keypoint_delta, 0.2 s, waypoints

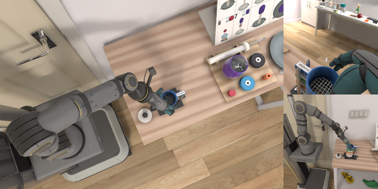R 102 892 130, 45 84 29, 55 0 -84, 75, tips 13 -5 104, 18 83 106, 3 83 105. Base. Camera 1819, 0 99 16, 100 0 0

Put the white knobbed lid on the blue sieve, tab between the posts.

R476490493513503488493503487t500499500i500499500m500500500 B500500500
